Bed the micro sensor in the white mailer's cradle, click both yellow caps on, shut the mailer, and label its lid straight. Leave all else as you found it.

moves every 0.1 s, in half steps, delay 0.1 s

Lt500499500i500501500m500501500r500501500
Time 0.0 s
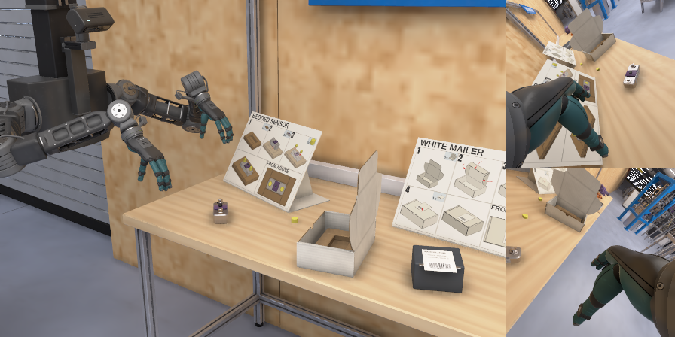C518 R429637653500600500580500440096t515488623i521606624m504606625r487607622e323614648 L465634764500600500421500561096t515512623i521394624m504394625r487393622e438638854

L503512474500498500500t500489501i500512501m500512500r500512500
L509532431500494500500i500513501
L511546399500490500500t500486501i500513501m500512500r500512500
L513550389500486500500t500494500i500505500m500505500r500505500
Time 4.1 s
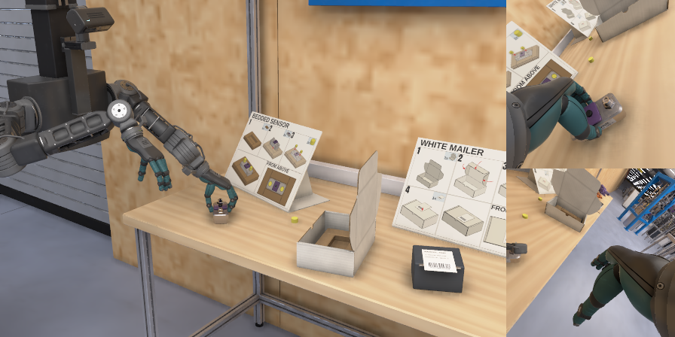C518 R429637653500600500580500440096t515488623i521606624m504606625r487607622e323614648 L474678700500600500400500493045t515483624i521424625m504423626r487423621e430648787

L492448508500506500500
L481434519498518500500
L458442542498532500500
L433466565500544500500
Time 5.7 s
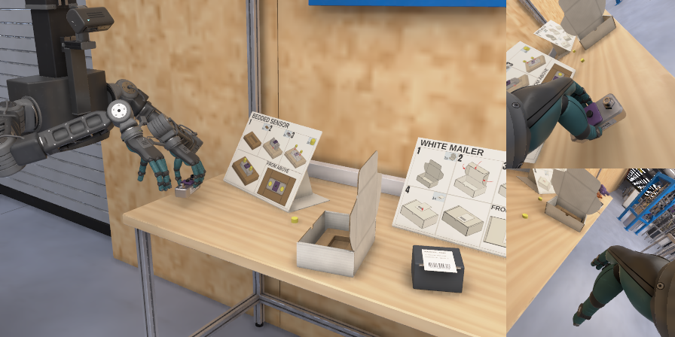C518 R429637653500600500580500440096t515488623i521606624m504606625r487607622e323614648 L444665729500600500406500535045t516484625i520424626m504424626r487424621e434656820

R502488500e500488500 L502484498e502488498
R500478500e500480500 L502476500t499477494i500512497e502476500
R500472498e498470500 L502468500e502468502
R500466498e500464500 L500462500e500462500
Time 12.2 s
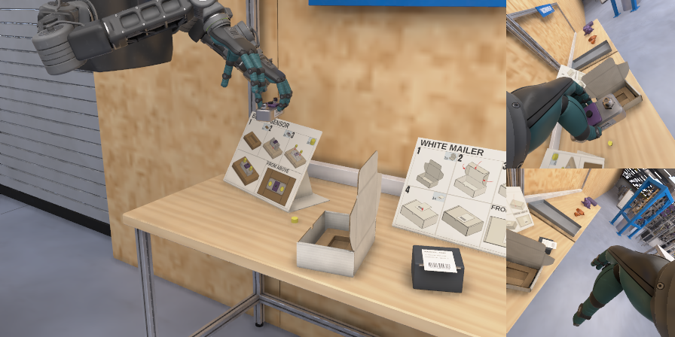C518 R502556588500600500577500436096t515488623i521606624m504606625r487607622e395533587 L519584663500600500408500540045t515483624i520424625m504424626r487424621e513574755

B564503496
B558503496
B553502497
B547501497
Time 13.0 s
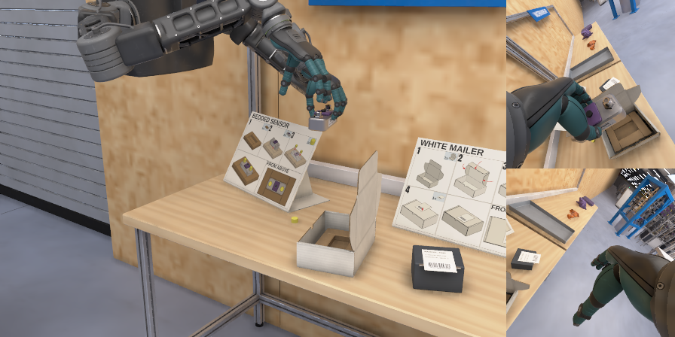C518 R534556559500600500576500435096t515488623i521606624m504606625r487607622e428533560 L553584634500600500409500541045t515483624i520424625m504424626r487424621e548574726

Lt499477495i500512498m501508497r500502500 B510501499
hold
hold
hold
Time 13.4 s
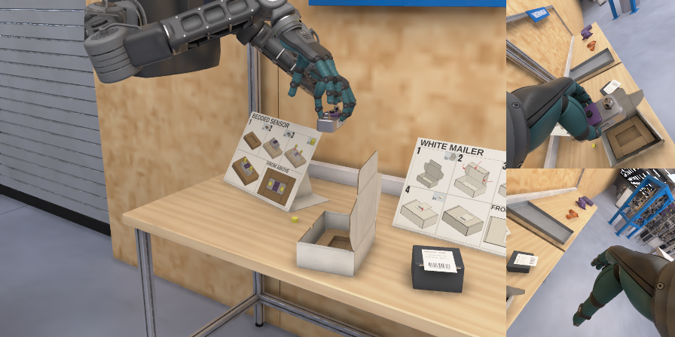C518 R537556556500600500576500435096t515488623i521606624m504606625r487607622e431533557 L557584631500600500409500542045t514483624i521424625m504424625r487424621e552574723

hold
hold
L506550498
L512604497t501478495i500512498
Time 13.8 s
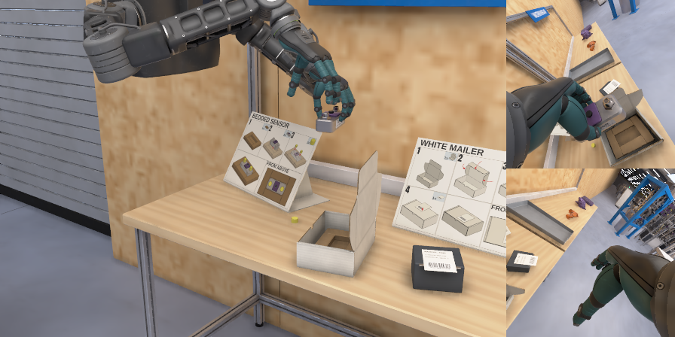C518 R537556556500600500576500435096t515488623i521606624m504606625r487607622e431533557 L557584631500600500409500542045t514483624i521424625m504424625r487423621e552574723

L514638499
L516634497e476524535
L516632495e477522527
L516632495e477522517
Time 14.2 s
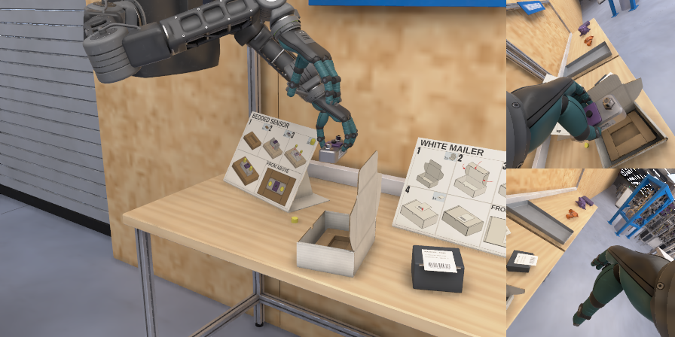C518 R537556556500600500576500435096t515488623i521606624m504606625r487607622e431533557 L559608630499600500409499542045t514483624i521424625m504424625r487423622e547580730

L516634497e474524509
L516632497e474524501
L512628497e474522493
L510622496e473522487
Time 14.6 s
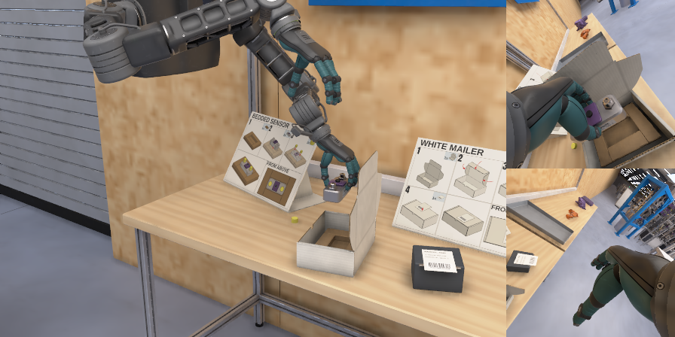C518 R537556556500600500576500435096t515488623i521606624m504606625r487607622e431533557 L563636629500600501409499542045t514483624i521424625m504424625r487423622e542585732

L508604498e475518483
L506586498t502477496e479516483
L502574500e481514483
L500568500e481514483
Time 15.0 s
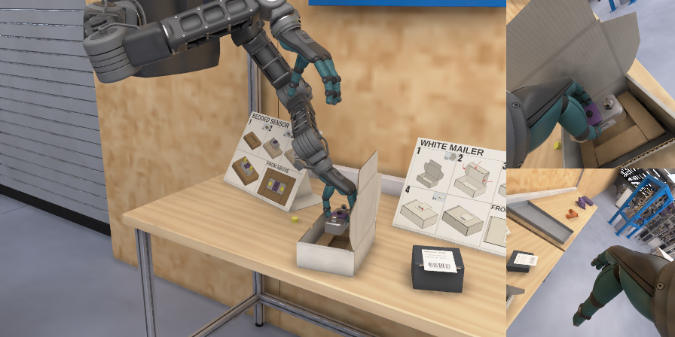C518 R537556556500600500576500435096t515488623i521606624m504606625r487607622e431533557 L564659629500600500409499542045t515483624i521424625m504424625r487423622e537589728

L500542500e487508489
Le496502494
hold
L502496500
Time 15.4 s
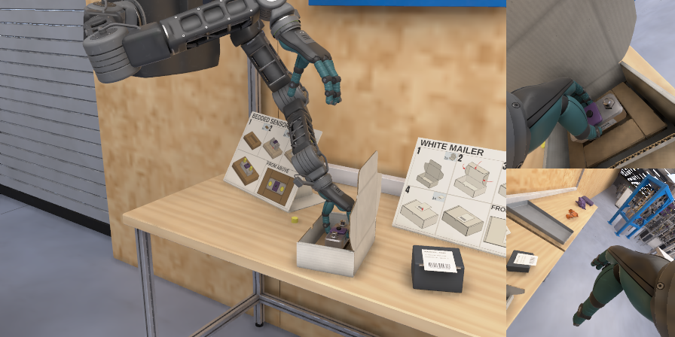C518 R537556556500600500576500435096t515488623i521606624m504606625r487607622e431533557 L564669629500600500409500542045t515483625i521424625m504424625r487424622e534590726

hold
hold
L498498500498502500500
L496500500498502502500
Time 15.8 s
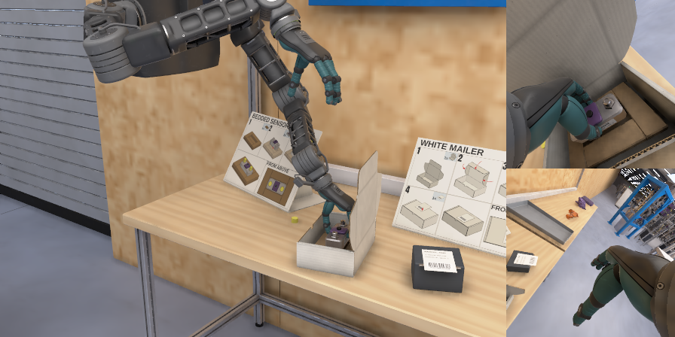C518 R537556556500600500576500435096t515488623i521606624m504606625r487607622e431533557 L564669629500600500409500542045t515483625i521424625m504424625r487424622e534590726

L496508500
L500514498498500502500
L500522498
L500526500
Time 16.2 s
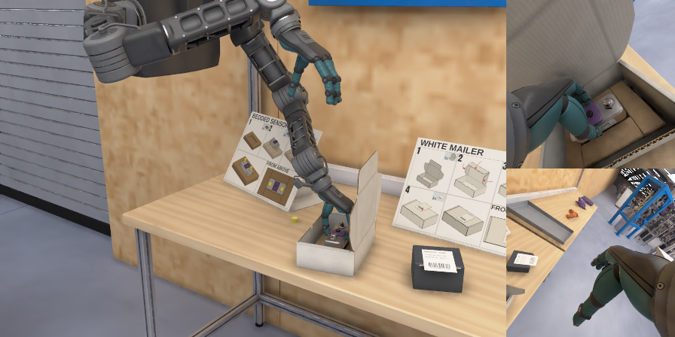C518 R537556556500600500576500435096t515488623i521606624m504606625r487607622e431533557 L563671629498600499409499542045t516483625i521424625m504424625r487424621e534591726

L500518500
L500508498t500483497i500509499m500506499
L502500500t500494500i500503500m500502500r500501500
Lt500501500i500499500m500499500r500499500
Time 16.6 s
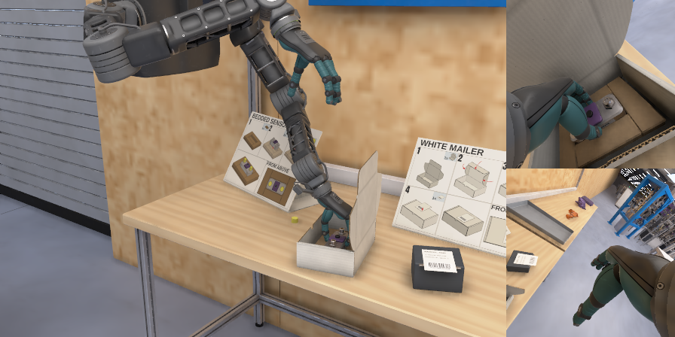C518 R537556556500600500576500435096t515488623i521606624m504606625r487607622e431533557 L563675628498600498409499542045t515484625i521424625m504424625r487424621e532592724

Lt500503500i500496500m500496500r500496500
Lt500504500i500494500m500494500r500494500
Lt500505499i500494500m500494500r500494500
Li500497500m500497500
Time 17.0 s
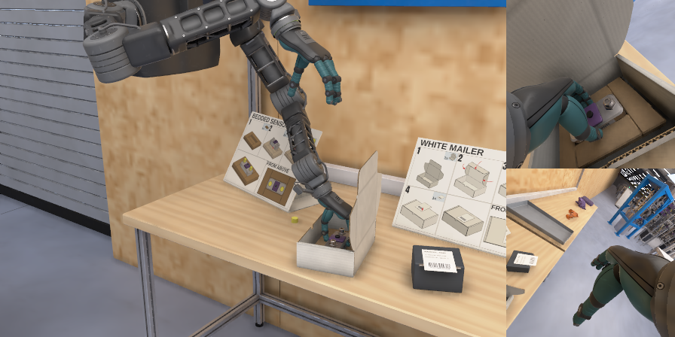C518 R537556556500600500576500435096t515488623i521606624m504606625r487607622e431533557 L564675628498600498409499542054t515488625i521419626m504419625r487420621e532592725

Lt500501500
Lt500501500i500498500m500498500r500497500
hold
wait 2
L500476500t500502500i500498500m500497500r500498500
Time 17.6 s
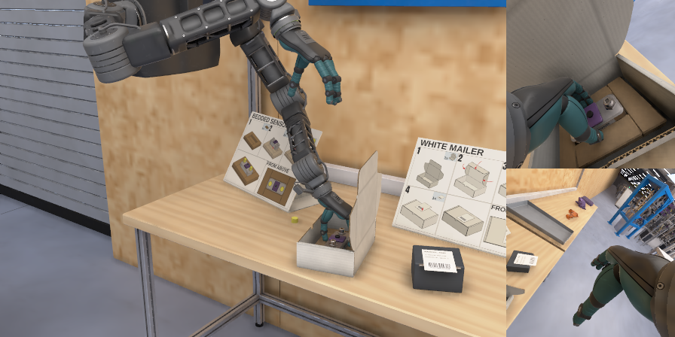C518 R537556556500600500576500435096t515488623i521606624m504606625r487607622e431533557 L564675629498600498409499542060t515491624i521416626m504416625r487415621e532592725

L500448502t500494500i500505500m500505500r500505500
L500416508t500494500i500505500m500505500e528482535
L497398520502498500500i500506500m500506500e532478544
L492392544502496500500t500496500i500505500m500505500r500505500e531474563
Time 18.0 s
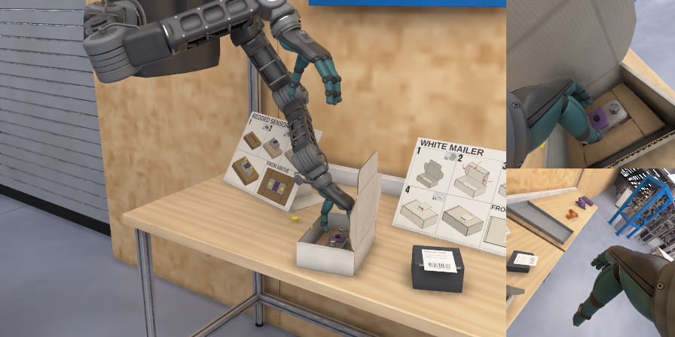C518 R537556556500600500576500435096t515488623i521606624m504606625r487607622e431533557 L564666629498600498409499542054t515488624i521419626m504418625r487418621e535590729

L489400567502492500500t500496500i500505500m500505500r500505500
L492412586500486500500t499500500i500501500m500499500
L502428592500480500500t500494500i500503500m500501500
L523468597502468500500t500498500i500501500m500501500
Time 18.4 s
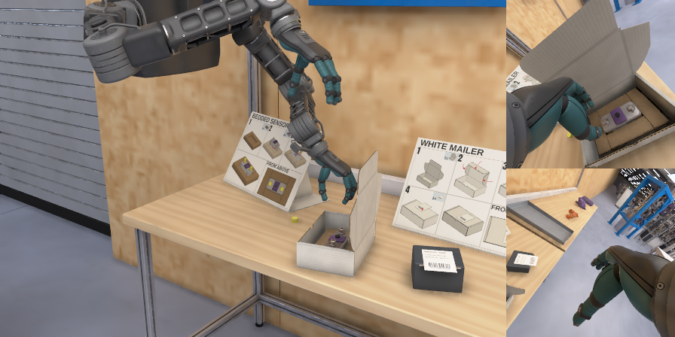C518 R537556556500600500576500435096t515488623i521606624m504606625r487607622e431533557 L562645641499600498407500537045t515483624i521424626m504423625r487423622e540585743

L543512594502456500500t500493499i500505499m500503500e496484550
L556556577502452500500t500501500i500500499
L563582557502454500500i500499500
L562598537502458500500
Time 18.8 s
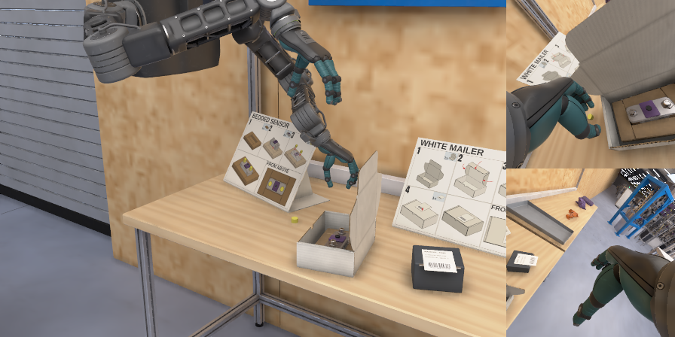C518 R537556556500600500576500435096t515488623i521606624m504606625r487607622e431533557 L570645660500600499401500511038t515479624i521427625m504425625r487424622e540581754

L559604527502462500500
L561606523502462498500e483530445
L557598521502466498500e489524440
L537562514500478498500
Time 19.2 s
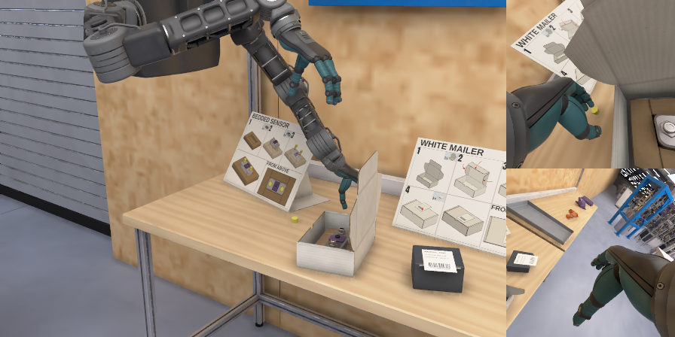C518 R537556556500600500576500435096t515488623i521606624m504606625r487607622e431533557 L582666666499600500402499482042t515482624i521424625m504425625r487424622e535588746

hold
hold
hold
hold
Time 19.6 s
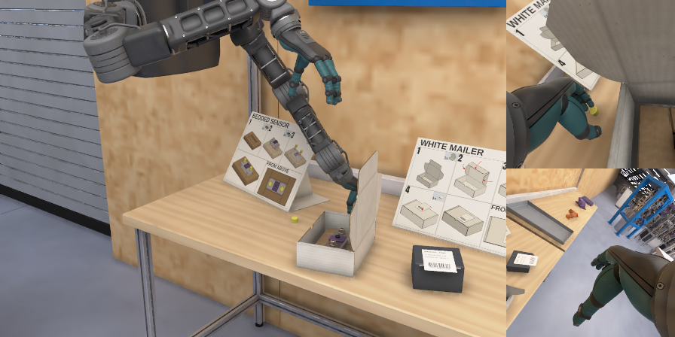C518 R537556556500600500576500435096t515488623i521606624m504606625r487607622e431533557 L587674668500600500404500472042t515482624i521424625m504425625r487424622e534589741

L518504507502480500500
L535506514502464500500
L530504509500470500500
hold
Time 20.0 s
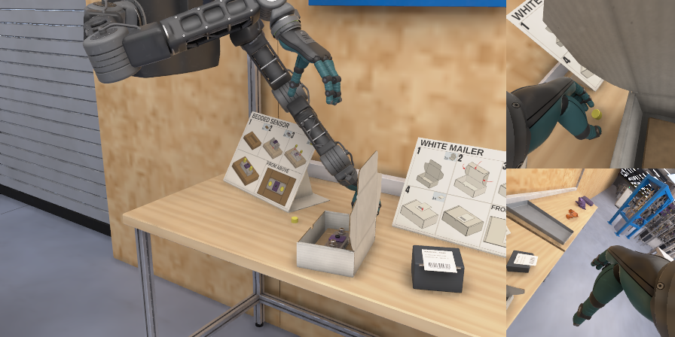C518 R537556556500600500576500435096t515488623i521606624m504606625r487607622e431533557 L591675670500600500409500458042t515482624i521424625m504425625r487424622e534590738

hold
hold
hold
hold
L508514504
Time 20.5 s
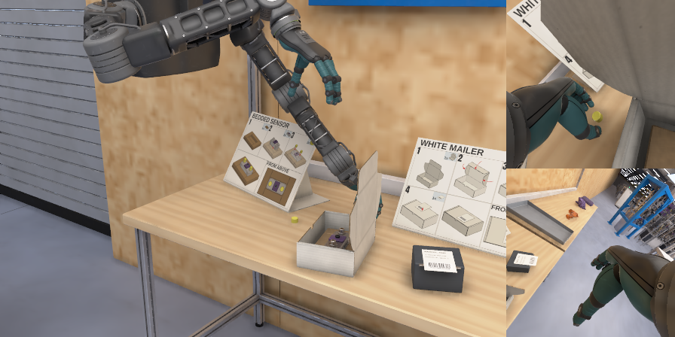C518 R537556556500600500576500435096t515488623i521606624m504606625r487607622e431533557 L592675670500600500410500456042t515482624i521424625m504425625r487424622e534590736

L514530505
L512540503
L504538502
L502524500
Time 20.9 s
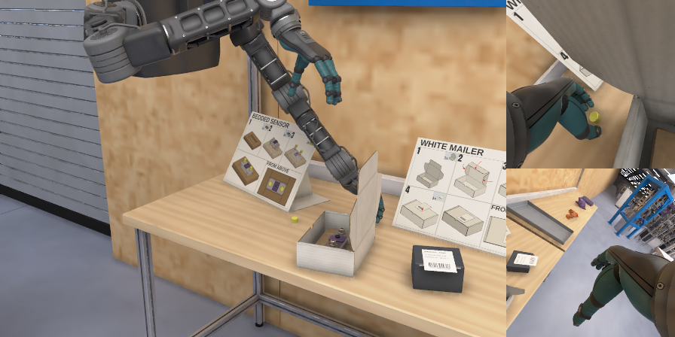C518 R537556556500600500576500435096t515488623i521606624m504606625r487607622e431533557 L594680671500600500410500456042t515482624i521424625m504425625r487424622e534591733

hold
Lt500494500i500505500m500506500r500506500
Lt500488500i500512500m500512500r500512500
Lt500497500i500504500m500502500r500506500
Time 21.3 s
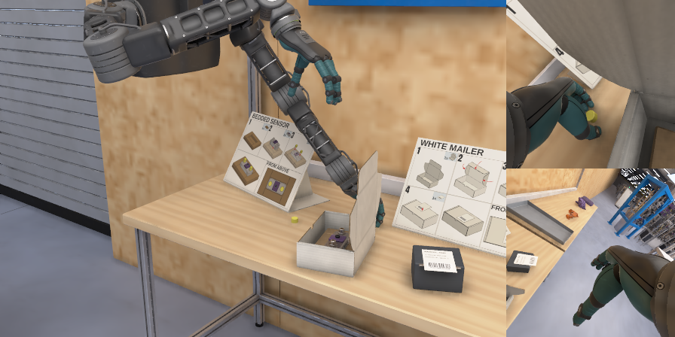C518 R537556556500600500576500435096t515488623i521606624m504606625r487607622e431533557 L594683671500600500410500456041t515482624i521425625m504426625r487425622e533591731

L498502502t500494499i500503500m500501500r500505500
Lt501489497i500505498m500502499r500503500
Lt501487497i500507498
Li500506499m500504499
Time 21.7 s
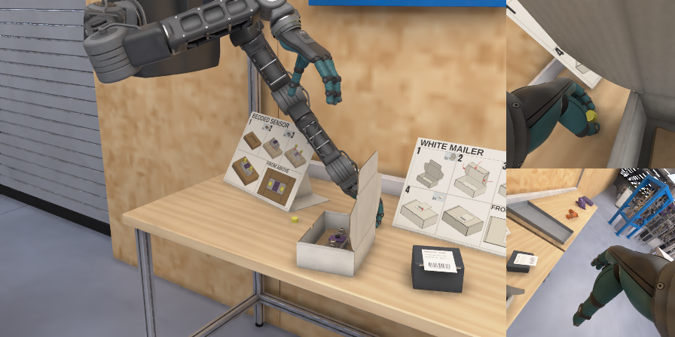C518 R537556556500600500576500435096t515488623i521606624m504606625r487607622e431533557 L594683671500600500410500456026t515472624i521433625m504431625r487434622e533591731

Lr500502500
Lt500498500i500501500m500502500r500502500
Lt499500501r500503500
Lt499499500m500503500
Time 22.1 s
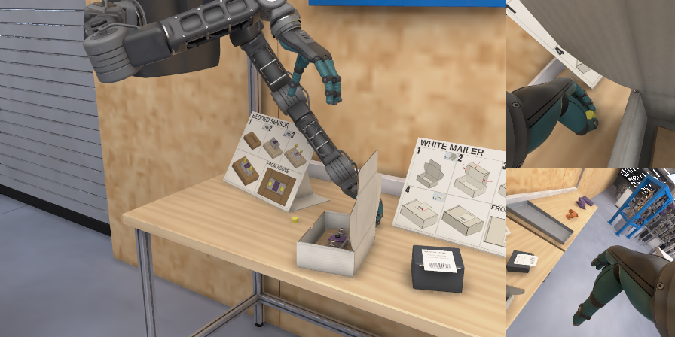C518 R537556556500600500576500435096t515488623i521606624m504606625r487607622e431533557 L594683671500600500410500456016t516466622i521437624m504434625r487437622e533591731

L500496500t500498500
L500474500t500496499i500502500r500501500
L500444500r500501500
L498408500500502500500m500503499e520480549
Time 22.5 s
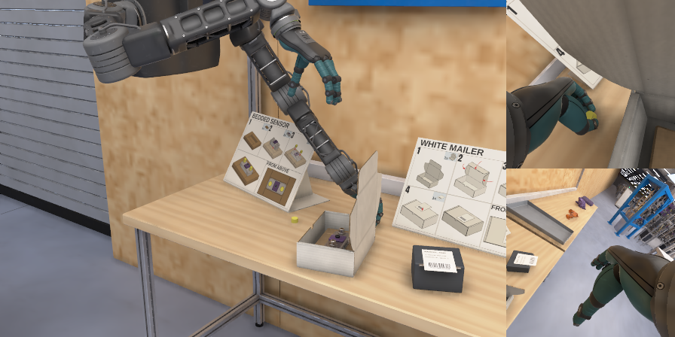C518 R537556556500600500576500435096t515488623i521606624m504606625r487607622e431533557 L594681671500600500410500456016t515467623i521437624m504435625r487439622e533591732

L488386497500506500500t500496499i500502500r500501500e523474559
L456390492500520500500t500494499i500503500m500504499e515476567
L419412484500538502500t500493498i500503499e505480568
L394442467500554502500e501484554
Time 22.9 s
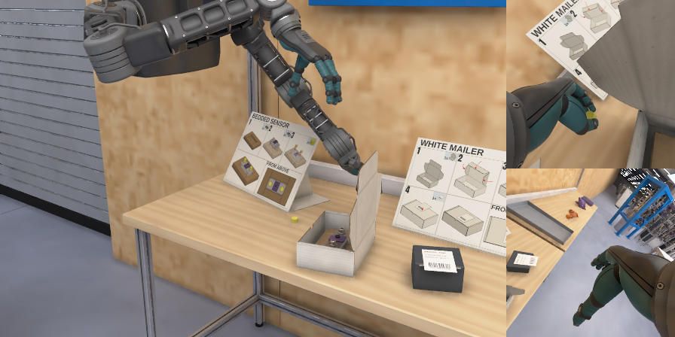C518 R537556556500600500576500435096t515488623i521606624m504606625r487607622e431533557 L591660670501600500408501461015t516467623i521438625m504435625r487440622e537587744

L393466447500564502500i500504499m500505499r500502500e501488530
L414492418500568500500t500495499i500503500e504498494
L443510397500568500500e508506462
L472530383500562502500t500497500i499501500m501504499e509512437
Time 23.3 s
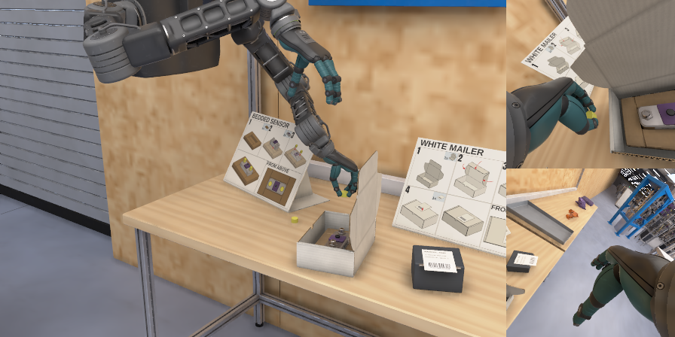C518 R537556556500600500576500435096t515488623i521606624m504606625r487607622e431533557 L570652660500600500400500503014t516466623i521439625m504435626r487442622e537585751

L491544388500554502500t500498500i499500500m501503499e506512428
L500554424498536500500t500498500i500499500e499512442
L502556466498516500500t500499499m500502499
L502540494t499499499i500499500
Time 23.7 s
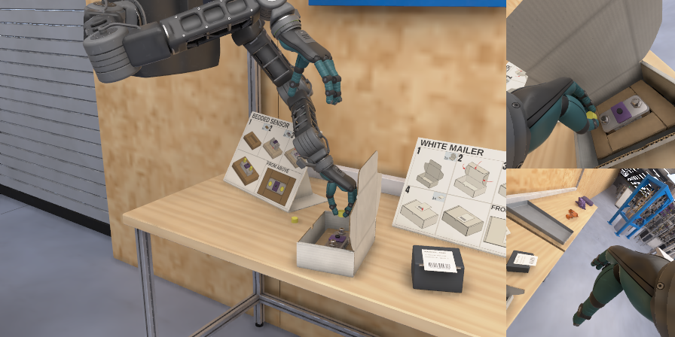C518 R537555555500600499576500435096t515488623i521606624m504606625r487607622e431533557 L567660639500600500408500539016t516468624i521439625m504436626r487442622e538587738

Lt499500499m500501499
L500502500t499500500
Lt500499500
Lt500494499i500502500m500502500
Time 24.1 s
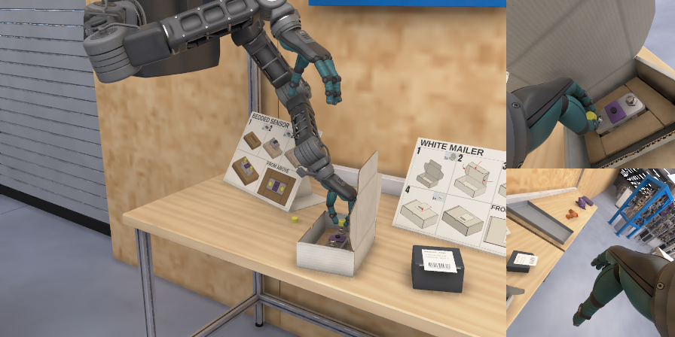C518 R537556556500600500576500435096t515488623i521606624m504606625r487607622e431533557 L567665638500600500409500540017t515469624i521438625m504436625r487442622e537588736

Lt501492498i500503499
Lt500494498i500502499
L496504494t500497500m500503499
L492508490t500499500i500501500
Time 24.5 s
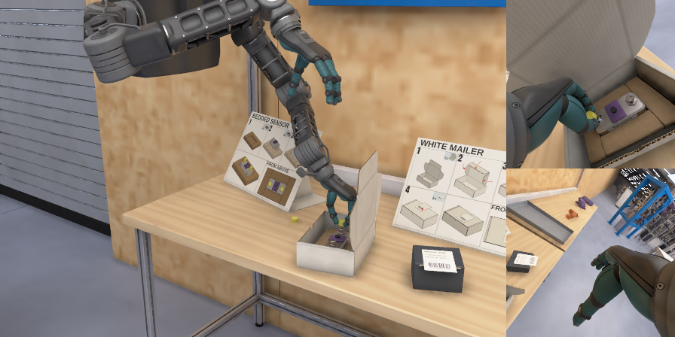C518 R537556556500600500576500435096t515488623i521606624m504606625r487607622e431533557 L567665638500600500409500540015t515467623i521439625m504435626r487442622e537588736

L496510492i500500501
L502512498t500499500
L508512502m500502499
L508512502t499500500
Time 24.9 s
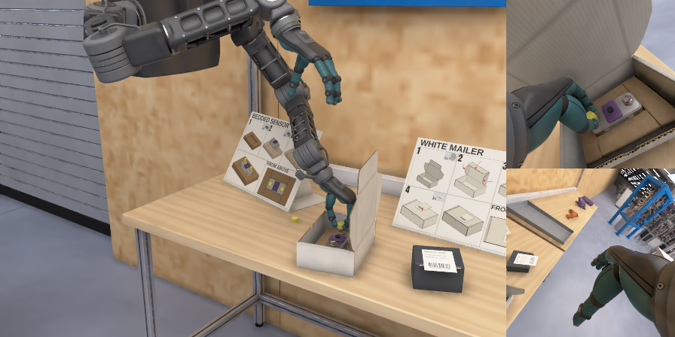C518 R537556556500600500576500435096t515488623i521606624m504606625r487607622e431533557 L566667637500600500408500540016t516468624i521438626m504436626r487442622e536589734

L504512502
L500510500i500499500
L498506500m500501500
hold
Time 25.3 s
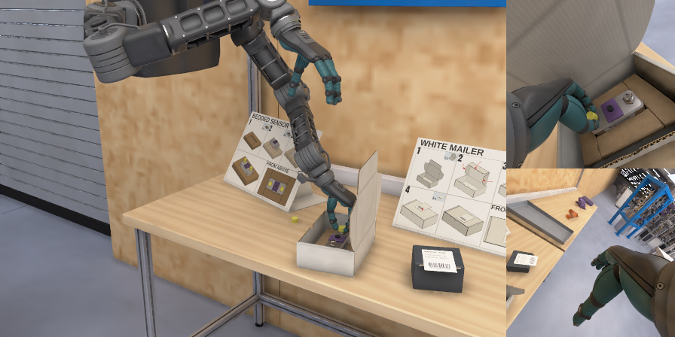C518 R537556556500600500576500435096t515488623i521606624m504606625r487607622e431533557 L567669637500600500408500540017t515469624i521438626m504436625r487442622e536589733

Lt500499500
hold
hold
L500502500
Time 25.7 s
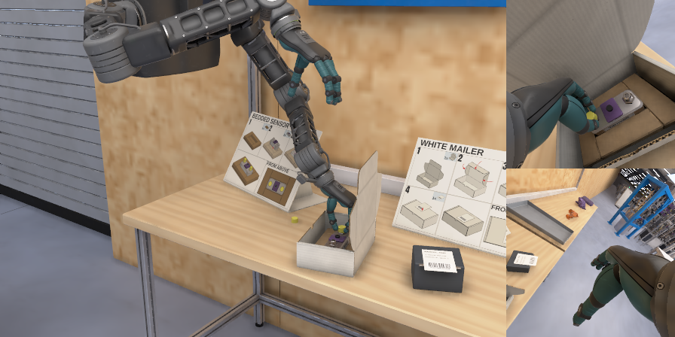C518 R537556556500600500576500435096t515488623i521606624m504606625r487607622e431533557 L567670637500600500408500540018t515469625i521437626m504436626r487442622e536590733

Lt500500499m500499500
L500500500t500502500i500498500m500498500r500498500
L500494500t500505500i500495500m500495500r500495500
L500482500t500505500i500494500m500495500r500494500
L502472500m500497500r500491500
